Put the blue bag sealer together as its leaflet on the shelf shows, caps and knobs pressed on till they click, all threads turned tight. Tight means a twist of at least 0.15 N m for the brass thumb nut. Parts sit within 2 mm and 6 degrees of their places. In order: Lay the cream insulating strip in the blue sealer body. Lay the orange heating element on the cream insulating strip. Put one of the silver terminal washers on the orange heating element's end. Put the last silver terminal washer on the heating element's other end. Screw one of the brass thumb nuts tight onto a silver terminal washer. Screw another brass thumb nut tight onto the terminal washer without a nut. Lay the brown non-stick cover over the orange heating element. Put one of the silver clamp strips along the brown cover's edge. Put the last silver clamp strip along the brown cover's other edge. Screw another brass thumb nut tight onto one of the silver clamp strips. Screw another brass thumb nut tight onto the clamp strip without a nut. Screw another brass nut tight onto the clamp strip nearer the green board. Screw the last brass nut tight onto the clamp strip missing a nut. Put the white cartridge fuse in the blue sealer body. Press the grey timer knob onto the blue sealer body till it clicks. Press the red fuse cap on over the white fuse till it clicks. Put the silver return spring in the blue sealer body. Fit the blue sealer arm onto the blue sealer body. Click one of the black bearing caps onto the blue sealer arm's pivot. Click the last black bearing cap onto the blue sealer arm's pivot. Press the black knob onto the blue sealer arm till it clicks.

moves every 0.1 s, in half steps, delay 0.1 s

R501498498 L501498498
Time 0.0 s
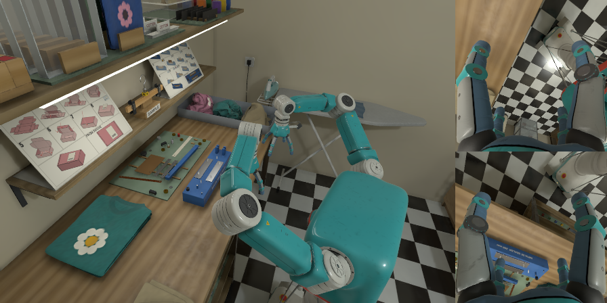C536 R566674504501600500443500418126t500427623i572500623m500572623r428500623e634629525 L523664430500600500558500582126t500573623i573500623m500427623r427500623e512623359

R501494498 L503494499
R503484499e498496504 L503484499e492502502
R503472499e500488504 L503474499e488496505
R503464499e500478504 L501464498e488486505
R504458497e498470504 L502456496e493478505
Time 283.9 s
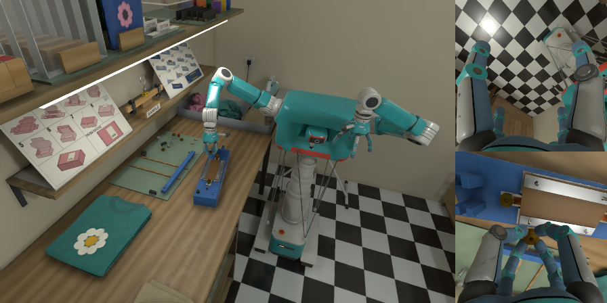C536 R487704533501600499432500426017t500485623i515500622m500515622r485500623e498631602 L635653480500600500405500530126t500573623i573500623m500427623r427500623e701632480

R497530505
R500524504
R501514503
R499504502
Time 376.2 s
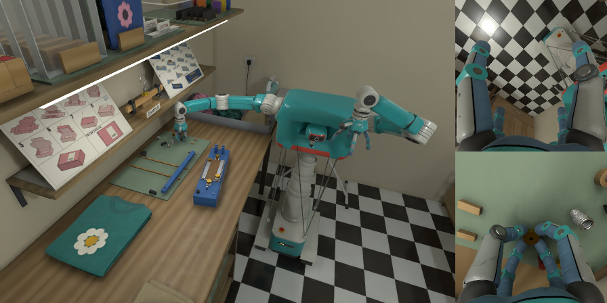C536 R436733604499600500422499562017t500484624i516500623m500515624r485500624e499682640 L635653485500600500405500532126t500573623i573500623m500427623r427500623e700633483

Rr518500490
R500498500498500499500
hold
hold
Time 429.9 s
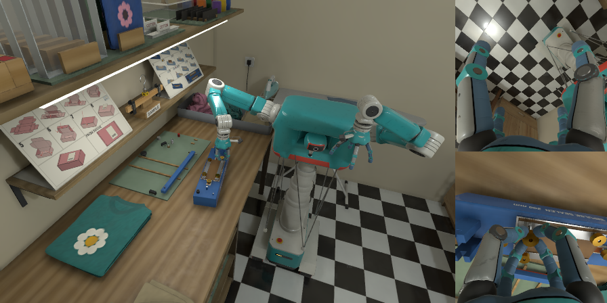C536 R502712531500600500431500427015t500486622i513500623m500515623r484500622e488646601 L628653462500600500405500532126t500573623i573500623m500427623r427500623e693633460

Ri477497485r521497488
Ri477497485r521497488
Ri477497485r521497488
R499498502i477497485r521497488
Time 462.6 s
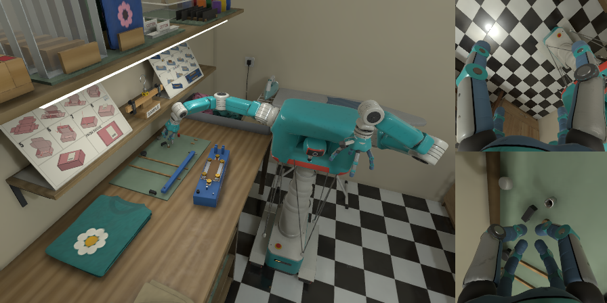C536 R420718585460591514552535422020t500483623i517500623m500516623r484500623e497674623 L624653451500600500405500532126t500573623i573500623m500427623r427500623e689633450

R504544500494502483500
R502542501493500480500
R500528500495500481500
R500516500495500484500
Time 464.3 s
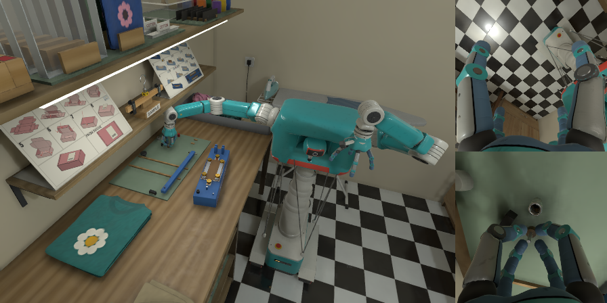C536 R420730584487599505559511420020t500483623i517500623m500516623r484500623e491677614 L624653451500600500405500532126t500573623i573500623m500427623r427500623e689633450

R500498500
hold
Rt500504500i496500500m500495500r505500500
hold
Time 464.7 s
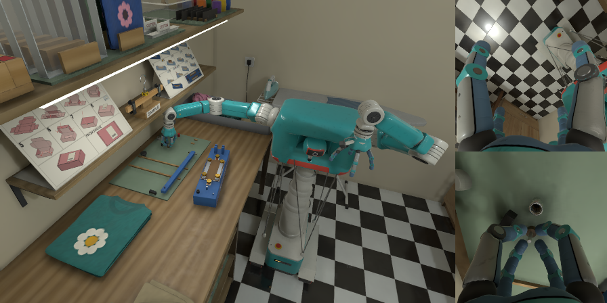C536 R419730584490599504559509420020t500483623i517500623m500516623r484500623e491677613 L624653451500600500405500532126t500573623i573500623m500427623r427500623e689633450

Rt500504500i496500500m500495500r505500500
Rt500505500i495500500m500495500r505500500
Rm500495500r505500500
Rt500504500i495500500m500495500r505500500
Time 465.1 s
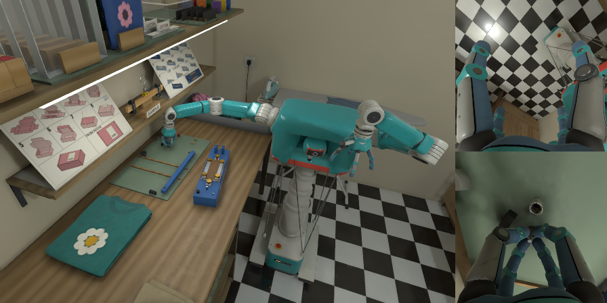C536 R419730584490599504559509420008t500489623i512500623m500511623r489500623e491677613 L624653451500600500405500532126t500573623i573500623m500427623r427500623e689633450

Rt500505500i495500500m500494500r506500500
Ri495500500m500494500r506500500
Rt500501499i498500499m500497498r503500498
Rt500506496i491500494m500490493r510500493
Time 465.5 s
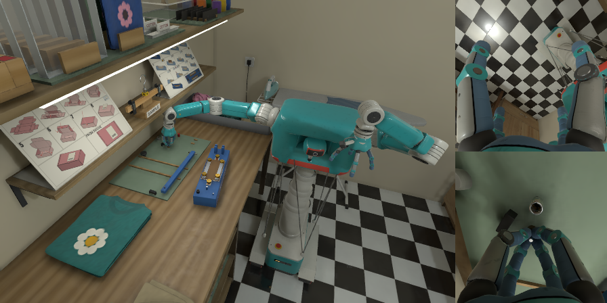C536 R419729584490599504559509420003t500492624i509500624m500508625r492500625e491677613 L624653451500600500405500532126t500573623i573500623m500427623r427500623e689633450

Rt500511493i484500489m500483488r517500488
Rt500514491i480500487m500479486r520500486
Rm500481487r519500487
Ri481500488
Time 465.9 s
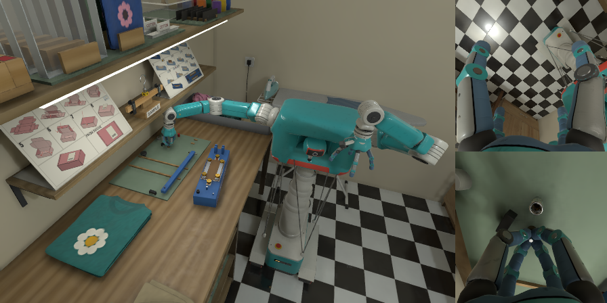C536 R419730584490599504559509420000t500492623i508500623m500506623r494500623e491677613 L624653451500600500405500532126t500573623i573500623m500427623r427500623e689633450

Rr518500488
Rm500482488
hold
R502496501501500503500
R502494501502500505500
R504492500503500511500
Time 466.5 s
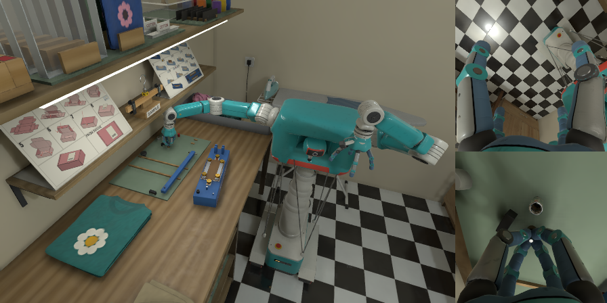C536 R419730584488599504559510420000t500492623i508500623m500506623r494500623e491677614 L624653451500600500405500532126t500573623i573500623m500427623r427500623e689633450

R505492498504500514500
R505492498504500514500
R505492498505500512500
R504490500505500512500
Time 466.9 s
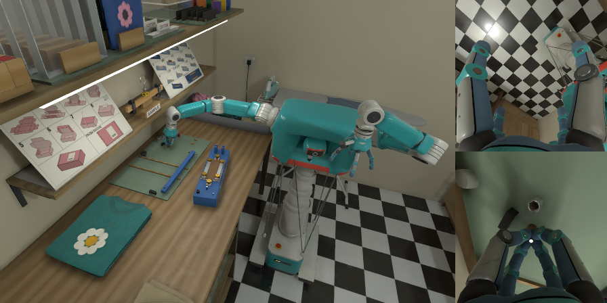C536 R420728584479598507557518420000t500492623i508500623m500506623r494500623e493677617 L624653451500600500405500532126t500573623i573500623m500427623r427500623e689633450

R504488500505500512500
R505486498503500511500
R507484499503500511500
R510470494503500511500
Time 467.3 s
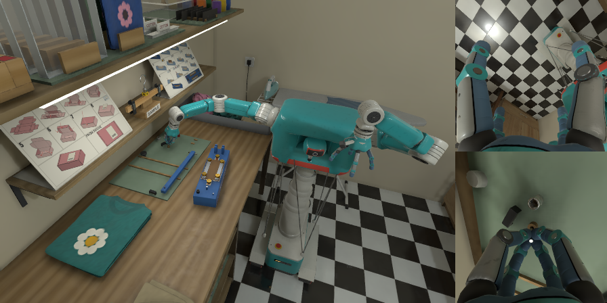C536 R421726583472595510556525421000t500492623i508500623m500506623r494500623e495676620 L624653451500600500405500532126t500573623i573500623m500427623r427500623e689633450

R515448485503500511500
R524446470498500499500
R533468452494500478500
R539486442489500466500
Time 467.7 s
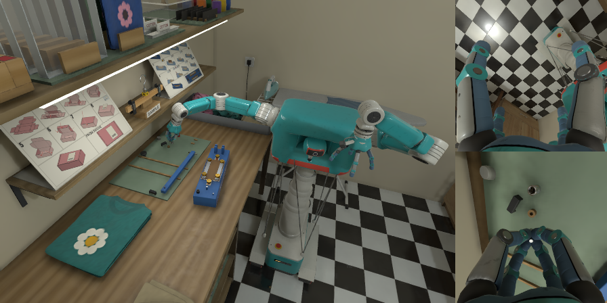C536 R425717578469595510555527421000t500492623i508500623m500506623r494500623e496674622 L624653451500600500405500532126t500573623i573500623m500427623r427500623e689633450

R541490438486500463500i481499488m501482489r518499489
R539490442487500465500i481499488m501482489r518499489
R535492449491500470500i481499488m501482489r518499489
R529494459494500478500i481499487m501482488r518499488
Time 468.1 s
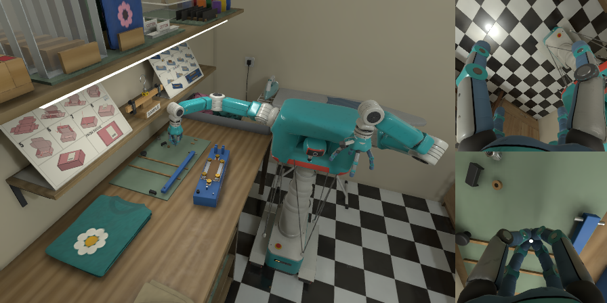C536 R435715565495600502559505420000t500493623i508500623m500506623r494500623e491671614 L624653451500600500405500532126t500573623i573500623m500427623r427500623e689633450

R523494471i481499487m501482488r518499488
R514496483i481499487m501482488r518499488
R507496492i481499487m501482488r518499488
Ri481499487m501482488r518499488
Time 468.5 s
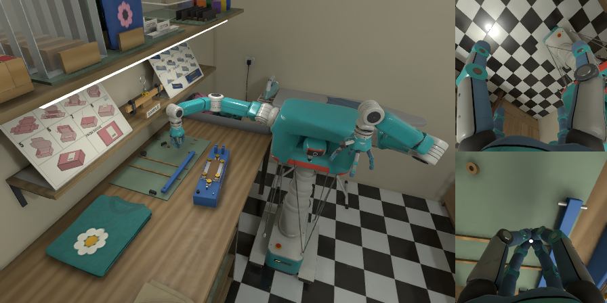C536 R439715559501600500559499419000t500493623i508500623m500506623r494500623e489670611 L624653451500600500405500532126t500573623i573500623m500427623r427500623e689633450

Ri481499487m501482488r518499488
Ri481499487m501482488r518499488
R508496493i481498487m501482488r518498488
R521494475i481498487m501482488r518498488
R538490452i481498487m501482488r518498488
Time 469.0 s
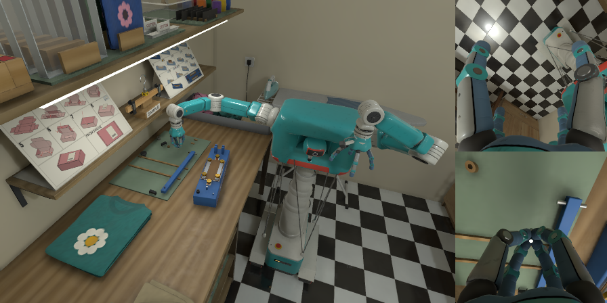C536 R440715559501600500559499419000t500493623i508500623m500506623r494500623e489670611 L624653451500600500405500532126t500573623i573500623m500427623r427500623e689633450

R553486433i481498487m501482488r518498488
R563484423498500499500i481498487m501482488r518498488
R566482418i481498487m501482488r518498488
R566484418i481498487m501482488r518498488e485460462
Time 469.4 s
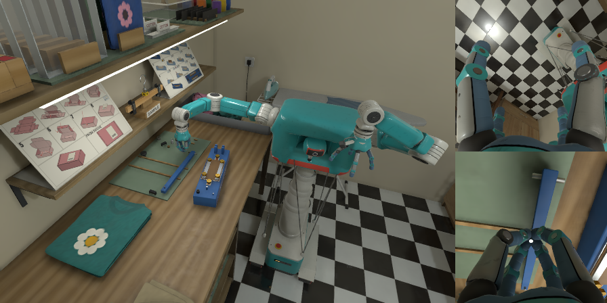C536 R451712545501600500559500420000t500493623i508500623m500506623r494500623e487668607 L624653451500600500405500532126t500573623i573500623m500427623r427500623e689633450

R566484418i481498487m501482488r517498488
R566482418i481498487m501482488r517498488
R566482418i481498487m501482488r517498488
R565482419498498499500i481498487m501482488r517498489
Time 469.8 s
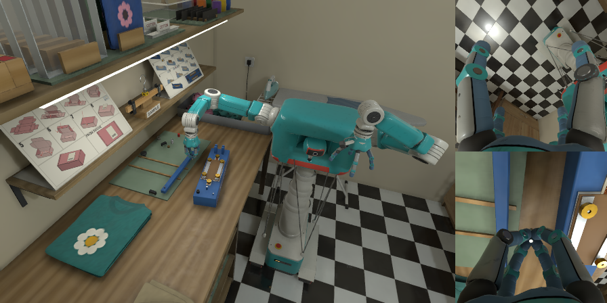C536 R463710529501600501559500419000t500493623i508500623m500506623r494500623e484657597 L624653451500600500405500532126t500573623i573500623m500427623r427500623e689633449

R567482420i481498487m501482488r517498489
R562486425497500501500i481498487m501482488r517498489e532392413
R553492433i481498487m502482488r517498489e530428421
R542498448i481498487m502482488r517498489e523458437
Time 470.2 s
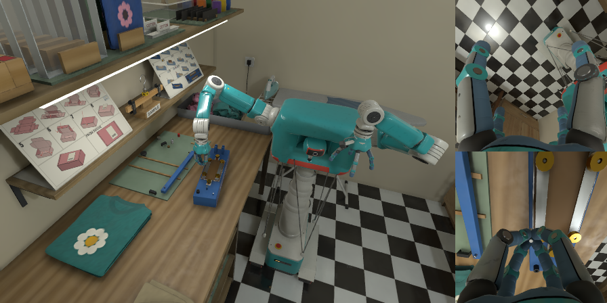C536 R479706510501600500559500419000t500492623i508500623m500506623r494500623e488633579 L624653451500600500405500532126t500573623i573500623m500427623r427500623e689633450

R528498465498498499500i481498487m502482488r517498489
R517498482i481498487m502482488r517498489
R507496492i481498487m502482488r517498489
Ri481498487m502482488r517498489
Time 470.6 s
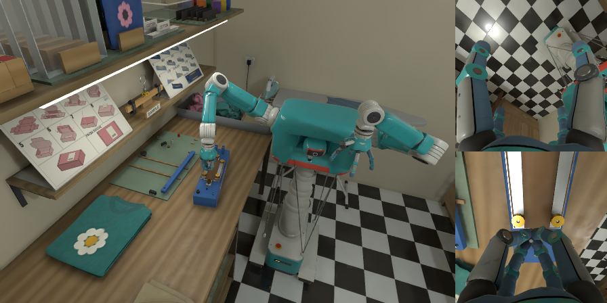C536 R486706501501600500559500420000t500492623i508500623m500506623r494500623e492626568 L624653451500600500405500532126t500573623i573500623m500427623r427500623e689633450

Ri481498487m502482488r517498489
Rt501514491i481498487m502482488r517497489
Ri481498487m502482488r517497489 B504500500
Ri481498487m502482488r517497489 B516500500
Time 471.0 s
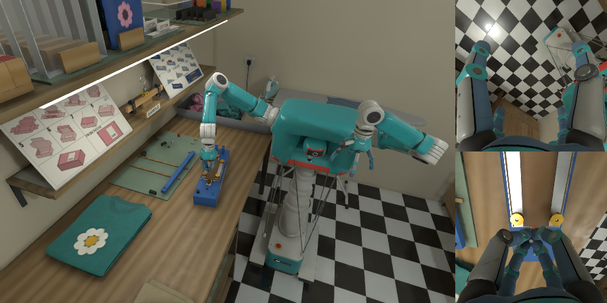C536 R486706501501600500560499420000t500493623i508500623m500506623r494500623e492626568 L624653451500600500405500532126t500573623i573500623m500427623r427500623e689633450

Ri481498487m502482488r517497489 B531500500
Ri481497487m502482488r517497489 B542500500
Ri481497487m502482489r517497490 B548500500
Ri481497487m502482489r517497490 B547500500
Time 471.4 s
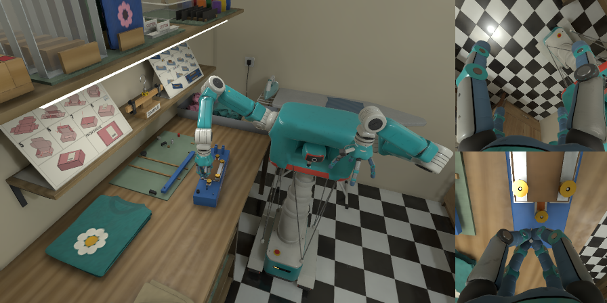C536 R481706486501600500560499420000t500493623i508500623m500506623r494500623e488626557 L619653436500600500405500532126t500573623i573500623m500427623r427500623e685633438

Ri481497487m502483488r517497489 B539500500
Ri481497487m502482488r517497489 B526500500
Ri481497487m502482488r517497489
Ri481497487m502483489r517497489
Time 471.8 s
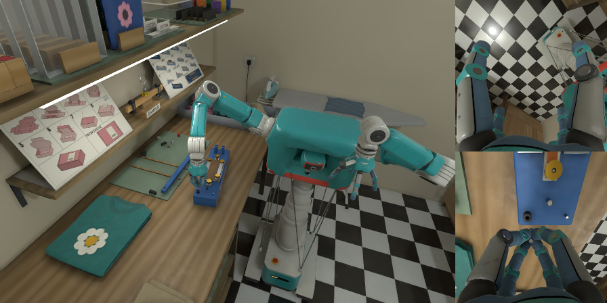C536 R477707472501600500560500420000t500493623i508500622m500506623r494500623e482626541 L615654422500600501405500532126t500573623i573500623m500427623r427500623e680633422

Ri481497487m502483489r517497489
Ri481497487m502483489r517497489
Ri481497487m502483489r517497489
Ri481497487m502483489r517497489
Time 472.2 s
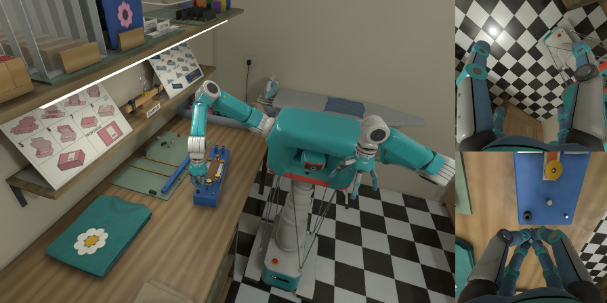C536 R477706473501600500560499420000t500493623i508500622m500506623r494500623e482626540 L615653423500600500405500532126t500573623i573500623m500427623r427500623e680633422

Ri481497487m502483489r517497489
Rt501514491i481497487m502483489r517497489
Rt501514491i481497487m502483489r517497489
Rt501514491i481497487m502483489r517497489
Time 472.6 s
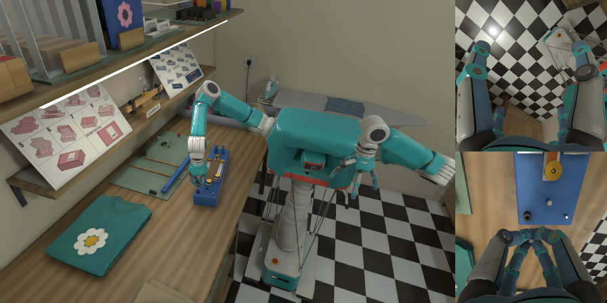C536 R477706473501600500560499420000t500493623i508500622m500506623r494500623e482626540 L615653423500600500405500532126t500573623i573500623m500427623r427500623e680633422

R500500504t501514491i481497487m502483489r517497489
R496510511t501514491i481497487m502483489r517497489
R491520516t501514491i481497487m502483489r517497489
R493520512t501514491i481497487m502483489r517497489
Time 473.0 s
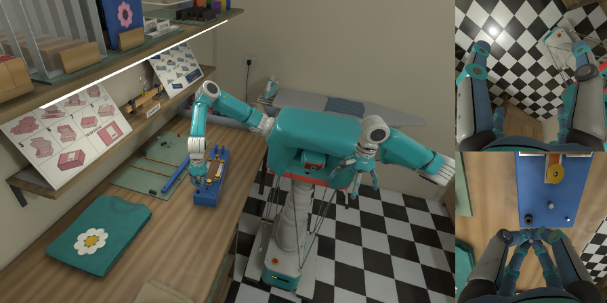C536 R476708474501600500559499420000t500493623i508500622m500506623r494500623e482627541 L615653423500600500405500532126t500573623i573500623m500427623r427500623e680633422

R499514506t501514491i481497487m502483489r517497489
R501506503t501514491i481497487m502483489r517497489
Rt501514491i481497487m502483489r517497489
R499498502t501514491i481497487m502483489r517497489
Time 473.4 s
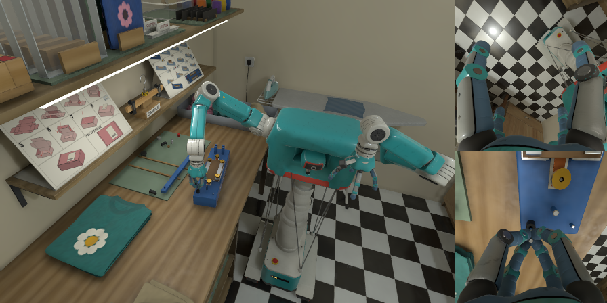C536 R476711475501600500560499420000t500493623i508500622m500506623r494500623e481628541 L615653423500600500405500532126t500573623i573500623m500427623r427500623e680633422

Rt501514491i481497487m502483489r517497489
Rt501514491i481497487m502483489r517497489
R500502500502500501500t501514491i481497487m502483489r517497489
R500506500t501514491i481497487m502483489r517497489
R500506500t501514491i481497487m502483489r517497489
R500508500t501514491i481497487m502483489r517497489
